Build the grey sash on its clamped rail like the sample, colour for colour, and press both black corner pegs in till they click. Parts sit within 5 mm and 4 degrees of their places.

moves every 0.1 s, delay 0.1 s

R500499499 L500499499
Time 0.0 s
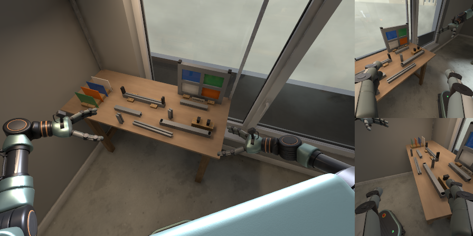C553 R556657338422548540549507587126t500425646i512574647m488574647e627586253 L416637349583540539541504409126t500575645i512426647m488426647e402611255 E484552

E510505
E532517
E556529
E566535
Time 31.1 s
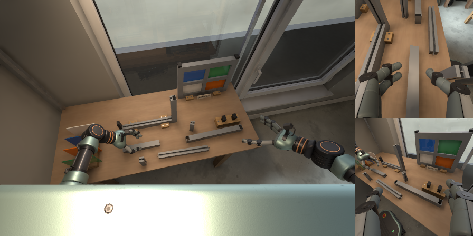C561 R583654321436548561571507570126t500425646i512574647m488574647e628583219 L450699325563576513518501402050t500534645i512467647m488467647e418625244 E500561

hold
hold
hold
L503510501
L508520502t500496500i500504500m500504500
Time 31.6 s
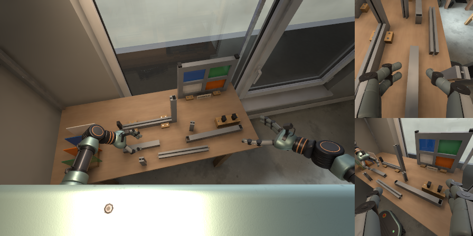C561 R583654321436548561571507570126t500425646i512574647m488574647e628583219 L450699325563576513519501402050t500534645i512467647m488467647e418625244 E500561

L512527502499500500500i500505500m500505500
L512527502t500496500i500505500m500505500
L510522502t500496500
L507515501t500489497i500508498m500508498
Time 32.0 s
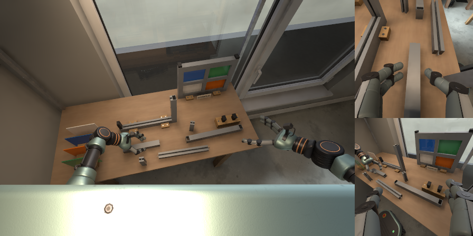C561 R583654321436548561571507570126t500425646i512574647m488574647e628583219 L454709327564576512519500402042t500530645i512471647m488471647e424625250 E500561

L504507499t500497500i500503500m500503500
L500502499t500502501i500499500m500499500
hold
hold
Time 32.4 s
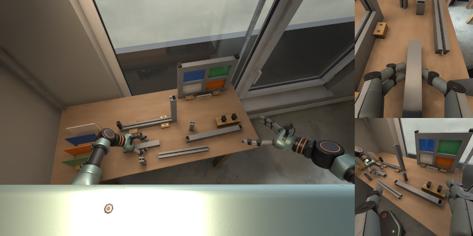C561 R583654321436548561571507570126t500425646i512574647m488574647e628583219 L456713327563576512519500402035t500527645i512474646m488474646e426625253 E500561

hold
hold
Lt500495500i500504500m500503500
Lm500504500
Lt500495500i500504500m500504500
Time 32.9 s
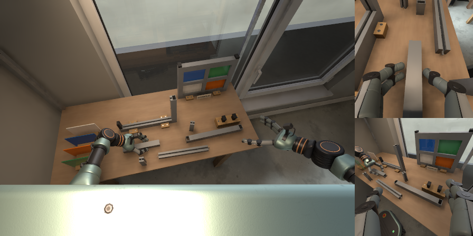C561 R583654321436548561571507570126t500425646i512574647m488574647e628583219 L456713327563576512519500402033t500525646i512475646m488475646e426625253 E500561

Lt500495500i500504500m500504500
Lt500495500i500504500m500504500
Lt500494500i500504501m500504501
Lt500498499i500501500m500500501
Lt500485494i500510497m500510497
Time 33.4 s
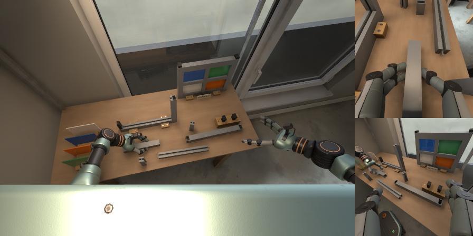C561 R583654321436548561571507570126t500425646i512574647m488574647e628583219 L456713327563576512519500402027t500522646i512477647m488478647e426625253 E500561

Lt500473486i500521491m500520491
Lt500465480i500528487m500528487
Lm500527488
Li500528488m500527488
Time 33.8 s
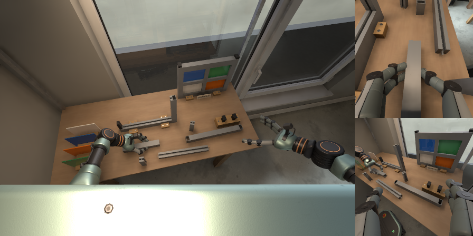C561 R583654321436548561571507570126t500425646i512574647m488574647e628583219 L456713327563577512519500402023t500519645i512479646m488479646e426625253 E500561

hold
hold
L500493499501501502500
L499487499503503504500
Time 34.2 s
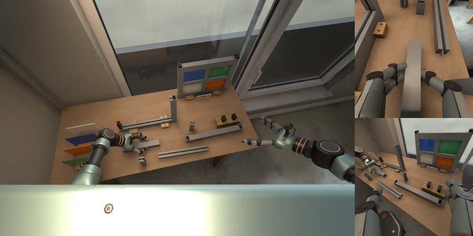C561 R583654321436548561571507570126t500425646i512574647m488574647e628583219 L456712327563577512519501402023t500519644i512479646m488479646e426626252 E500561

L497482501505507507500
L494480503507510510500
L491478506508511511500
L489478507509512512500
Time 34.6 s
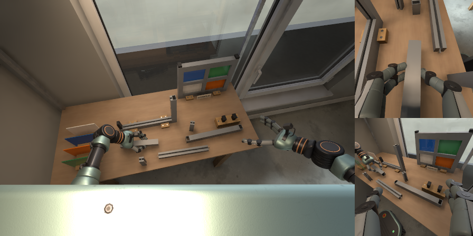C561 R583654321436548561571507570126t500425646i512574647m488574647e628583219 L454706328555582512508510401023t500519644i512479646m488479646e426626248 E500561

L488478508509512512500
L488478508509512512500
L487477508509512512500
L486477507509512512500
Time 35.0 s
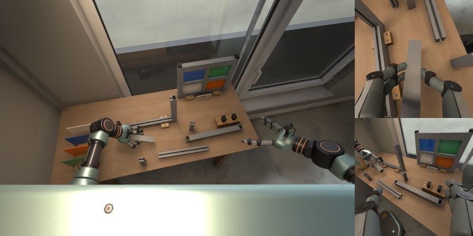C561 R583654321436548561571507570126t500425646i512574647m488574647e628583219 L450697332543589515489522403023t500519644i512479646m488479646e426626246 E500561

L486478507509512512500
L486479508509512512500
L486480509509512513500
L486481508510511513500
